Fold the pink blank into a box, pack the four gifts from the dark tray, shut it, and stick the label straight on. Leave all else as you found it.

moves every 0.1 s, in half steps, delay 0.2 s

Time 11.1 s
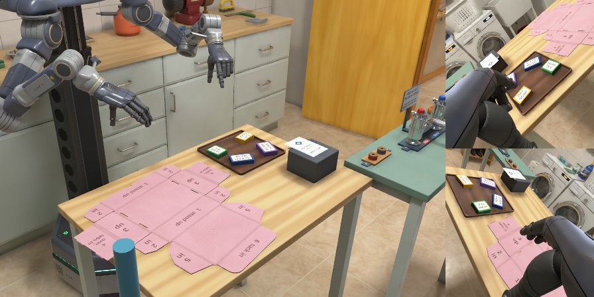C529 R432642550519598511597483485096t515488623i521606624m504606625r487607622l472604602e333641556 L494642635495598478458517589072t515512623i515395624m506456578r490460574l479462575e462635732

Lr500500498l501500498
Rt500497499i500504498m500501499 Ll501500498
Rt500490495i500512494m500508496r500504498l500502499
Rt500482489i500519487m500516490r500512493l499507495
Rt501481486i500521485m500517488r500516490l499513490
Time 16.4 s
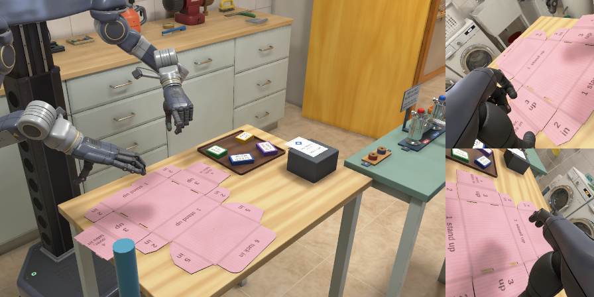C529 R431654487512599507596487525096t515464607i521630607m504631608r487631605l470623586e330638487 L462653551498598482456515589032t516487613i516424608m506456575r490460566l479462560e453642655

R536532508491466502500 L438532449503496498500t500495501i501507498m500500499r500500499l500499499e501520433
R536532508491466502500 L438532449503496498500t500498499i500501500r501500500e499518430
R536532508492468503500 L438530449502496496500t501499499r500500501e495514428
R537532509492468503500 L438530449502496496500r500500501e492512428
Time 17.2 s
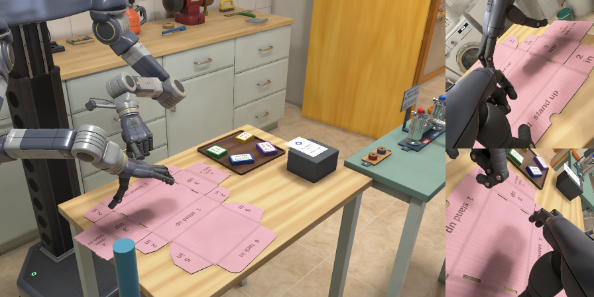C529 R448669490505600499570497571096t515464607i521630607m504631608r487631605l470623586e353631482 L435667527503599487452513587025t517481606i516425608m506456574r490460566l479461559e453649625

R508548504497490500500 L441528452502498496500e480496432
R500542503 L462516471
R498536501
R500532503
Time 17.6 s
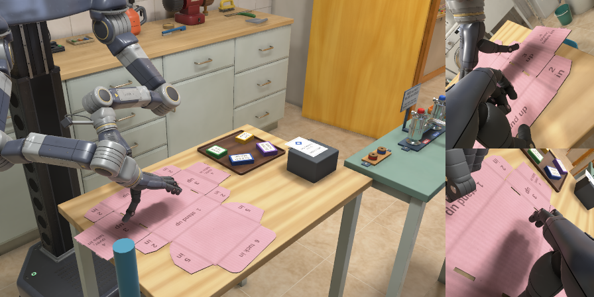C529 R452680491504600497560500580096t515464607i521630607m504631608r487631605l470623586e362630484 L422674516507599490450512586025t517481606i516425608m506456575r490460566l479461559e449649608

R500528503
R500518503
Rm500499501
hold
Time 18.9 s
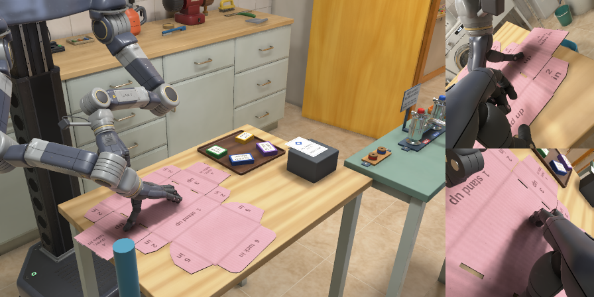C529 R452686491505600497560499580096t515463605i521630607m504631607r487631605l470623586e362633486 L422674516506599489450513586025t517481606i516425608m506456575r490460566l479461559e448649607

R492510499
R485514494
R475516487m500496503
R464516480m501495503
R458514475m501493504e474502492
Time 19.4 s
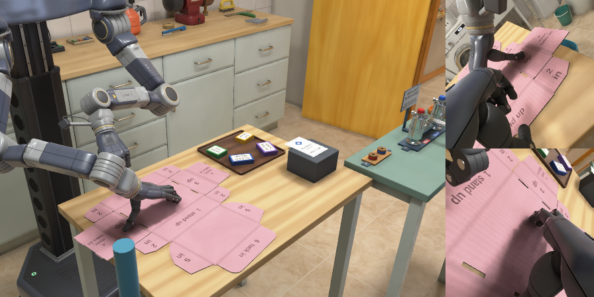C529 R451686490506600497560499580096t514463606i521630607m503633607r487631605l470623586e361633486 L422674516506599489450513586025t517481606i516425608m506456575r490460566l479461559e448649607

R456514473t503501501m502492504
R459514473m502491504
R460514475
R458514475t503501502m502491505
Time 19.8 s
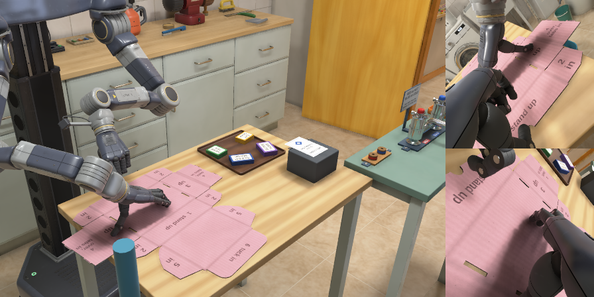C529 R444686485506600497560499580096t513463605i521630606m503633607r487631605l470623586e355634485 L422674516506599489450513586025t517481606i516425608m506456575r490460566l479461559e448649607

R458514475t503501502i501499501
R467514480t504501502m502491505
R483514491t504501502i500498502
R493516498m501490505
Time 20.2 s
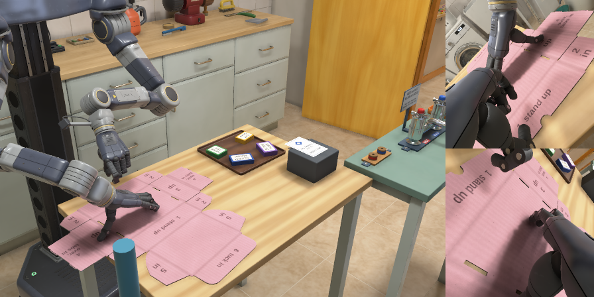C529 R437686480506600497561499580096t514463606i521630606m504632607r487631605l470623586e350635484 L422674516506599489450513586025t517481606i516425608m506456575r490460566l479461559e448649607

hold
Rm501490506
hold
R493516498
R501516502t504502501i500499500m500490506
R513516507m500489506
R524516514
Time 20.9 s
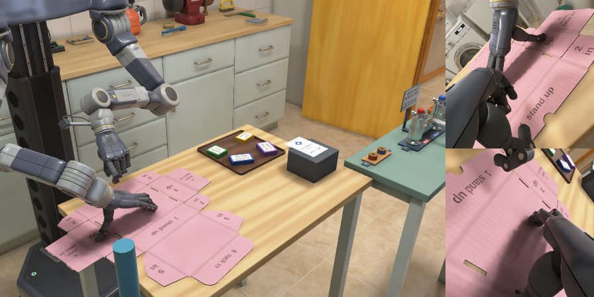C529 R436686480506600497560499580096t515463606i521630607m504631607r487631605l470623586e349635484 L422674516506599489450513586025t517481606i516425608m506456575r490460566l479461559e448649607

R529518518t501502502
R533518520496502505500t499503502i500501499m497495504
R533518520t498503502m496496504l500502497
R525518516t497503503e524492499
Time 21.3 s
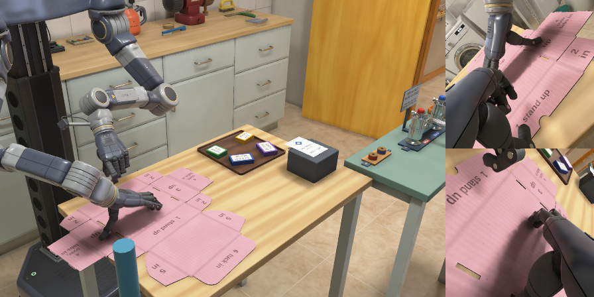C529 R440686482507600499560497580096t519462605i521629607m507626609r487631605l470623586e353635485 L421674516507599489450513586025t517481606i516425608m506456575r490460566l479461559e448649607

R508518507t497504503m496498504
Rt496504504
Rm497498503
Rt496504503m497498503
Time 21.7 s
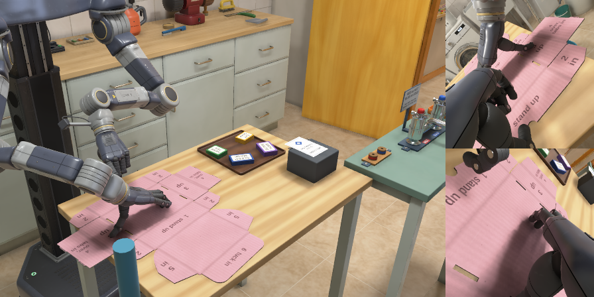C529 R445686484506600499561497580096t518463605i521630607m505627609r487631605l470623586e357633484 L422674516507599489450513586025t517481606i516425608m506456575r490460566l479461559e448649607

Rt496504503m497499503
hold
R498520504m498499502 L500506493
R493524508t497504503m498499502 L494516479
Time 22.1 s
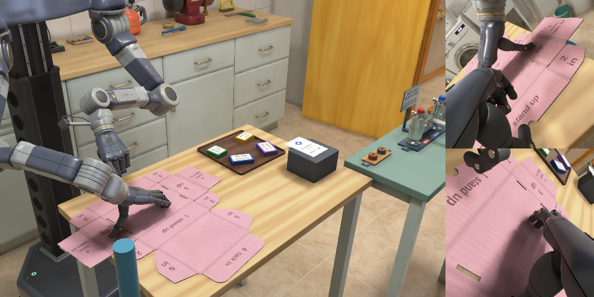C529 R445686484506600498561497579096t516463606i521630607m503629609r487631605l470623586e356633484 L422674516507599489450513586025t517481606i516425608m506456575r490460566l479461559e448649607

R492524509t497504503 L490526475501502502500
Rm500499502 L494534479
R496524505t500504503 L499538486
Rt501504503m502498502 L501542494
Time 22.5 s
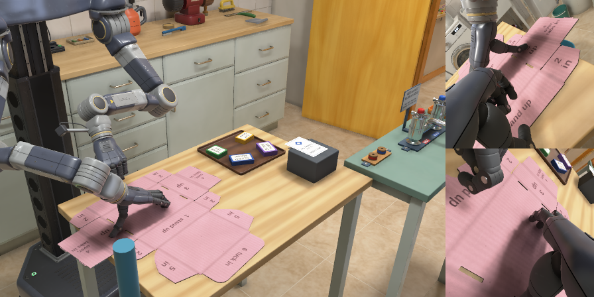C529 R444686485507600498561498579096t512464606i521630607m500630608r487631605l470623586e355634484 L420678512506599490451512586025t517481606i516425608m506456575r490460566l479461559e447649604

Rm503498502 L506532495
Rt502504504 L515514491e507496502
Rt503504504m504498503 L519502488e510490497
Rm505498503 L520502487e509492495
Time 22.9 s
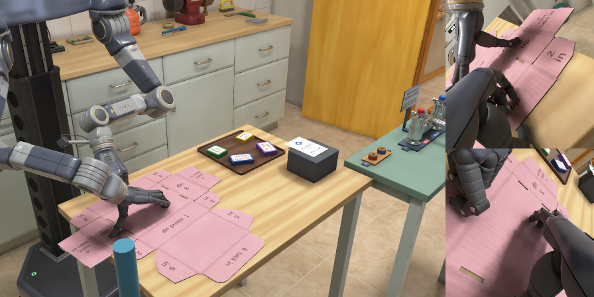C529 R445686485507600498561498579096t512463605i521630607m501630608r487631605l470623586e355634485 L421686510506599490451512586025t517481606i516425608m506456575r490460566l479461559e445650605

Rm505498503 L519500488t499500500
Rt504504503m506498503 L515494491t498498500
L514486492t497496499
Rt505504504m505496504 L514482492497500500500t496495498
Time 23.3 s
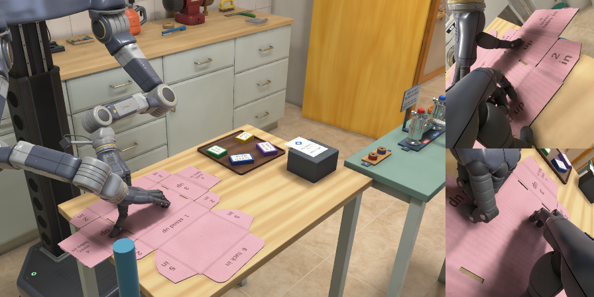C529 R444686485506600497561498579096t512463605i521630607m502632607r487631605l470623586e355634485 L423685508505599490451511587029t519485608i516425608m506456575r490460566l479461559e447648604

R495522506 L514476492t496493497
Rt505504504m504495504 L517470489t496492496
Rt506504504i499500501m505494504 L522464486
L528462481t496491495
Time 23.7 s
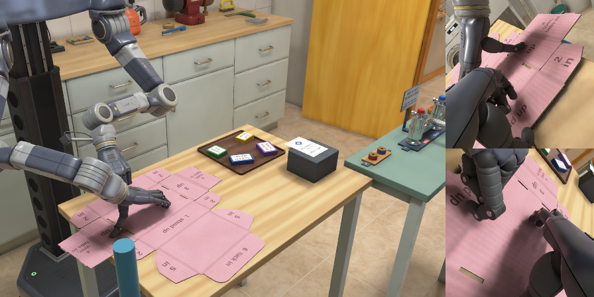C529 R445686485506600497561498579096t513463605i521630606m503633607r487631605l470623586e356634484 L423682508505599490451511587030t519486609i516425608m506456575r490460566l479461559e448648603

Rt508504504i500500501 L517472487t499499499
Rm504492505 Lt501502501
Rt507504503i500499500 Lt501503502
Rm503491505 Lt501502501
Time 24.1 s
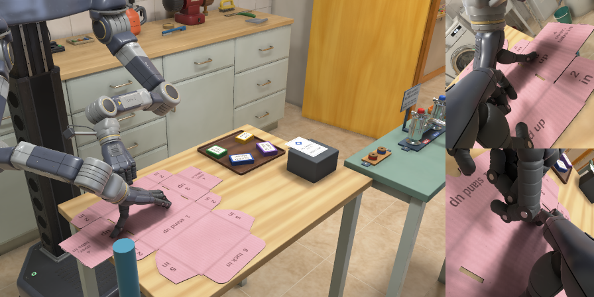C529 R445686485506600497561498579096t514463605i521631607m505633607r487631605l470623586e356634484 L428675504505599489451512586023t515479605i516425608m506456575r490460566l479461559e450645600

Rt507504503 L501500502
Rm503490505 L495502506
R492522506t507504504 L479508519e498506507
L471516528
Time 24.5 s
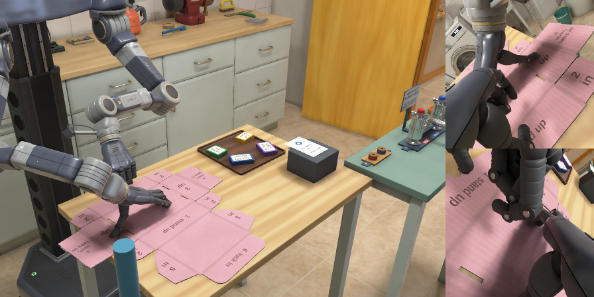C529 R445686485506600497561498579096t514463605i521630607m504633607r487631605l470623586e356634484 L428675505505599489451512586025t516481606i516425608m506456575r490460566l479461559e450645600

R490522507m503490506 L471522528
Rm503489506 L476532521
R492522506 L489542509
L502540499
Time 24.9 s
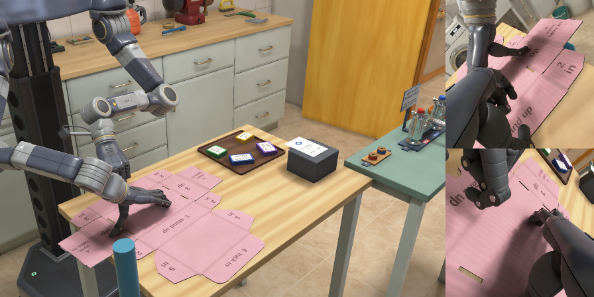C529 R445686485506600497561498579096t515463605i521630607m504632607r487631605l470623586e356634484 L422679510505599489451512586025t516481606i516425608m506456575r490460566l479461559e448648603

Rm503488507 L509522495
Ri500499501 L512506493
Rm503487507 L515502491
Rt506505503 L516502488
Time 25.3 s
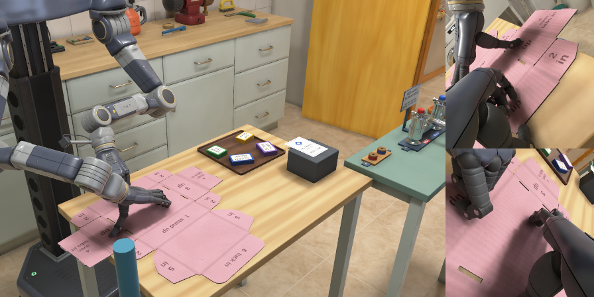C529 R445686485506600497561498579096t516463605i521630607m504632607r487631605l470623585e356634484 L422686510505599489451512586025t516481606i516425608m506456575r490460566l479461559e446650606

L519504485e510490493
Rt505505503 L521502484
Rm503487506 L520496487t498495499
L517490489t496494498
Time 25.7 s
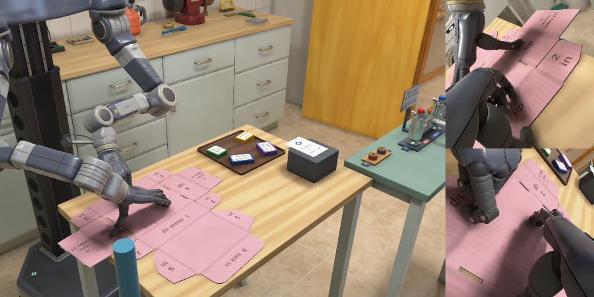C529 R445686485507600497561498579096t515463605i521629607m504632608r487631605l470624585e356634485 L423685508504599490452511587030t518486608i516425608m506456575r490460566l479461559e447649605

Ri500501500m504487506 L517484489t495492497
Rm504487507 L517478489t495491496
L519472488t495490495
L522466486
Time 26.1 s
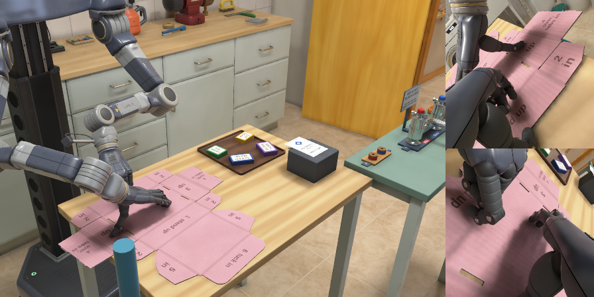C529 R445686485507600498561498579096t515463605i521630607m503630608r487631605l470624585e356634485 L424683508504599490451511587031t519487609i516425608m506456575r490460566l479461559e448648604

L528462481t494490494
Rm506488506 L530466480
Rm507489506 Lt494491494
Rt506503502 L506496495t499500500
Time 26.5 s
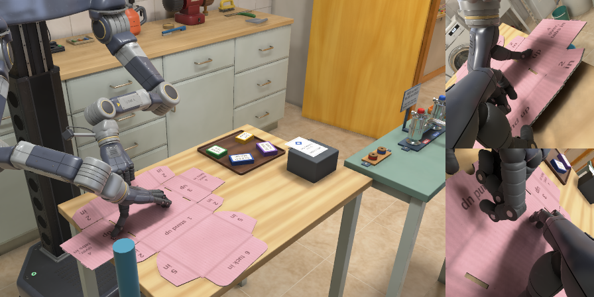C529 R445686485507600498561498579096t514464606i521630607m502629609r487631605l470624585e356634485 L427677505505599489451512587026t518482607i516425608m506456575r490460566l479461559e449646602

Rm506490506 Lt502505503
Rt504503502 Lt503506503
hold
hold
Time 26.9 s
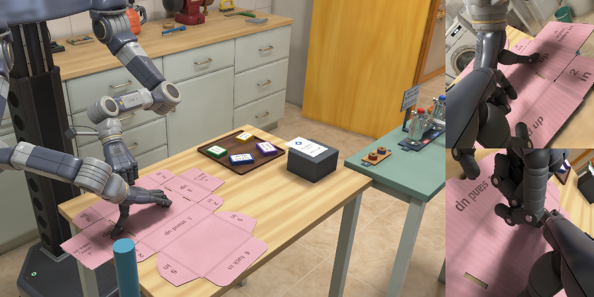C529 R445686485507600498561498579096t516464605i521630607m504629609r487631605l470624585e356634484 L429676504505599489451512586023t515479605i516425608m506456575r490460566l479461559e451644600

Rm506491505 L498502501
Rt504502501
hold
Rt503502501
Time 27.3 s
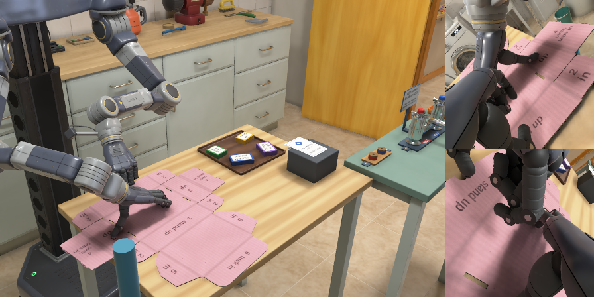C529 R445686485507600498562498579096t516464605i521630607m504629608r487631605l470624585e356634485 L429676504505599489451512586025t517481606i516425608m506456575r490460566l479461559e450644601

Rm506492505
L500500503
R490524507 L489504511
R492524509 L473510524500502500500e497508510
Rm506493505 L468518524
Rt503501501 L475526520500502500500
L486538511
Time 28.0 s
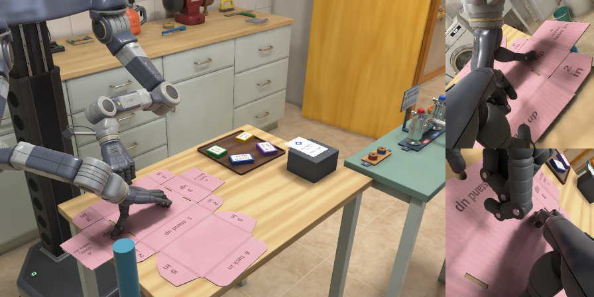C529 R445686485507600498562497579096t515463605i521630607m504629608r487631605l470624584e355634485 L426677506505599489452512587025t517481606i516425608m506456575r490460566l479461559e450646602

Rm506494505 L498542504
L508530497
Rt504502501 L511512491
Rm504494504 L514504489i500499500
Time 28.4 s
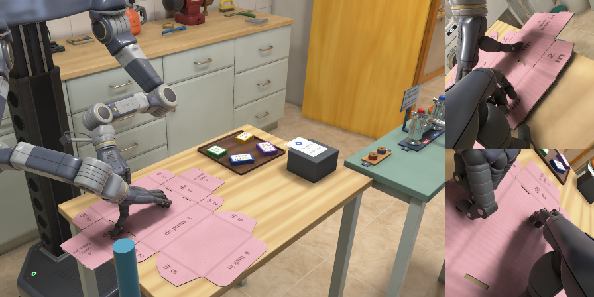C529 R445686485507600498562497579096t514463605i521630607m505629609r487631605l470624584e355634485 L423684509505599489452512587025t517481606i516425608m506456575r490460566l479461559e447649605

L517504489
Rm502493504 L517504489
L519504488
Rm501493504 L519498488
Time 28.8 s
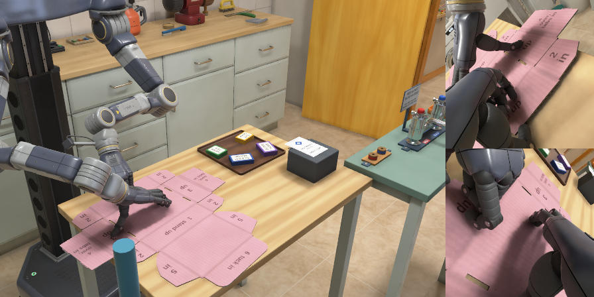C529 R445686485507600498561497579096t514463605i521630607m507631608r487631605l470624584e356634485 L425686507505599489452512587026t517482606i516425607m506456575r490460566l479461559e448648604

L517492489t498497500
Rt506502501m500493505 L515486491t497496499
Rm500493505 L515482491t496495498e511488491
Rm499493505 L517478489t496493498e513484490
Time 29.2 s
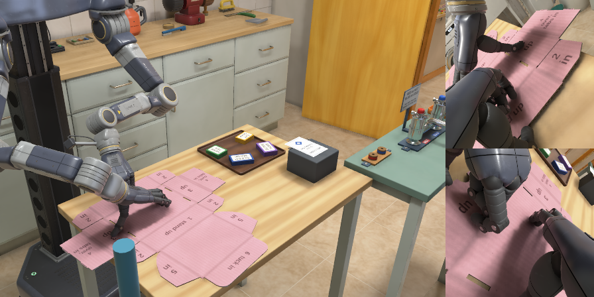C529 R445686486507600498561498580096t513463605i521630607m507631608r487631605l470624584e356634485 L426685506504599490453511587030t519485608i516425607m506456575r490460566l479461559e448648604

Rt507502501i501499499 L519474488
Rm500493505 L523470484t495492497
L528468481
L523476484t496492496
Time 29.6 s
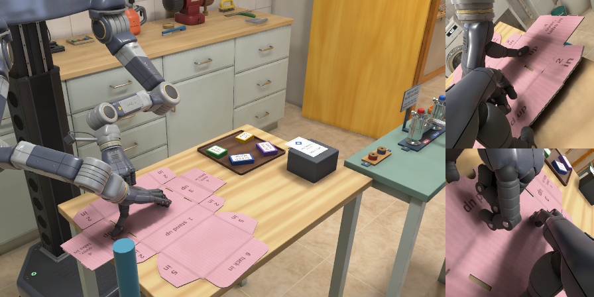C529 R445686485507600498560498580096t513463605i521630607m505631608r487631605l470624584e356634485 L427681505505599489453511587029t519485608i516425607m506456575r490460566l479461559e450645602

Rt508502501i500501500m504493505 Lt496492496
Rm505493505 L512498493
hold
Rm506492505 Lt497495498
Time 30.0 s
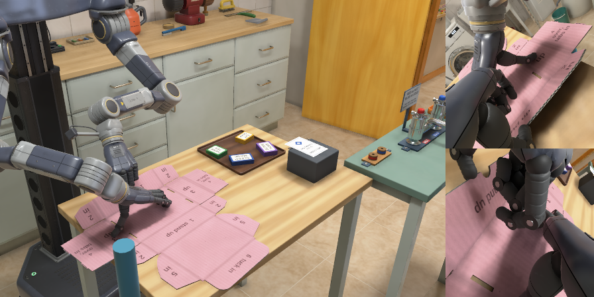C529 R445686485507600498561498579096t513463605i522630606m501631608r487631605l470624584e356634485 L429676503504599490452511587026t517481606i516425607m506456575r490460566l479461559e451643600

Rt508502501
Rm507492505 L506502501496500495500t497496499
L493500513490500493500
Rm507492505 L481504522483502491500t497498499
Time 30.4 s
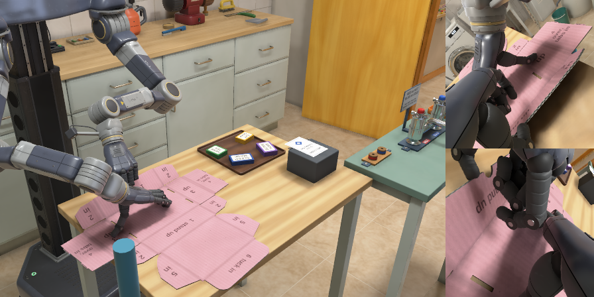C529 R445686485507600498561498579096t514463605i522630606m502631608r487631605l470624584e356634485 L429676503504599490452511587024t516480605i516425607m506456575r490460566l479461559e451643600

L475508527479502489500e487528545
L480516523479502489500t499500500
L488532514479502489500t502503501
Rt505502501 L500534500483500491500t503504502
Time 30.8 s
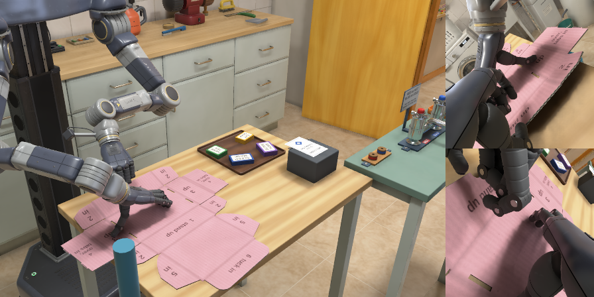C529 R446686485507600498561498579096t516463605i522630606m504631608r487631605l470624584e356634484 L426677507511597478454524586022t513477605i516425607m506456575r490460566l479461559e449648607

L516518485488500494500
L529500475
Rt504502501 L535484473503500500500
L534474472508504507500
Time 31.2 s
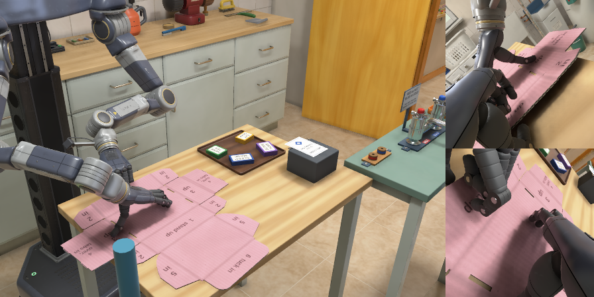C529 R446686485507600498561498579096t516463605i522630606m504631608r487631605l470624584e356634485 L427682506517592466457538582025t516481606i516425607m506456575r490460566l479461559e445653614

L532468470511512511500e548456471
L535466470512520516500
Rm506492505 L542470470511526517500t498498499
Rt504503501 L554480478505520514500
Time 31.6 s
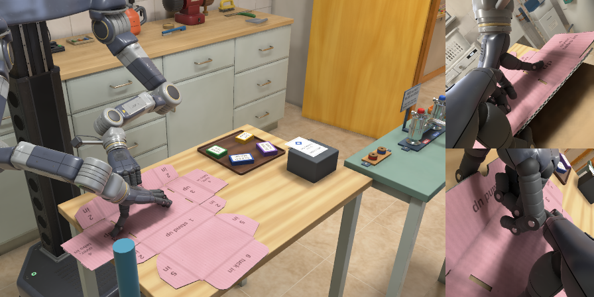C529 R445686485507600498561498579096t516463605i522630606m504631608r487631605l470624584e356634485 L433678500512595470459532585028t518483607i516425607m506456575r490460566l479461559e452647609

L578488493504500505500t497497498
Rt501502501m502491505 L595498505504486499500i498492500
Rt500502501i500500501 L607508514506480498500t496496498i498490501e519484518
Rm501491505 L616518522509476498500i496489500e517486522
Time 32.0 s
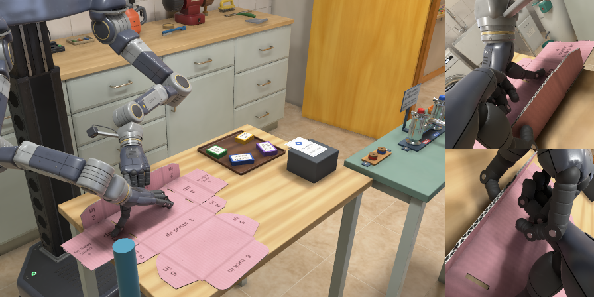C529 R446686485503600500563498578096t518463605i521630606m508631608r487631605l470624584e359632484 L438675497500596473470526592024t519483607i519432607m506456574r490460566l479461559e459640609

R501500502500500500500t499501501m500491506 L500500500500500500500t495495498i493491500e499500498
Rt499500500i499499500 L492498496i490494499e499498493
Rt498499500m499494504 Lt497496499i494499500m501499501
Rm499496502 Li500504500
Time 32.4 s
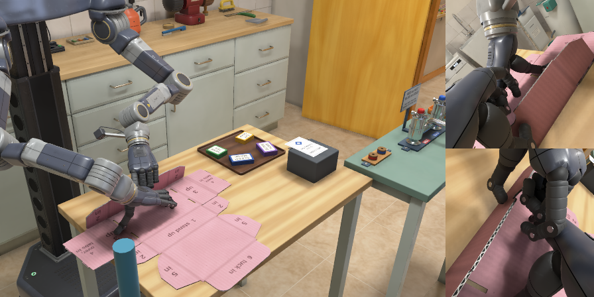C529 R448685486494600505564500577096t517465606i521630607m507628609r487631605l470624584e365629484 L443675499507595471473530591025t517480606i520423608m506457574r490460566l479461559e460640612

Rm498497502 Lt498498500i500505500
Ri501501500 Li500504500
Rm500498501 L510502503501496502500t499498500i499503500m499500500
R494504502m500498501 L508502504i499502499
